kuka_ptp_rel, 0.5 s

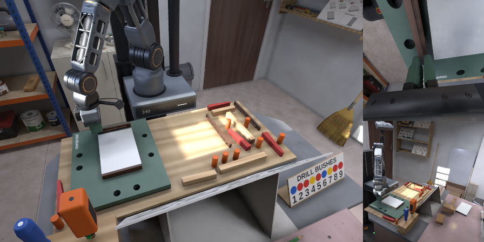R joints 47 16 129 0 36 -137, 294 -252 919, 0 1 -100, 100 0 0, 7. Torso joints 505. Base. Camera 932 -168 1420, -72 28 -63, 35 94 1

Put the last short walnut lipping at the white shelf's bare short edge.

PTP_REL {A1 0.11, A2 1.25, A3 0.01, A4 -0.02, A5 -1.22, A6 -0.10}
GRIP(22.4)
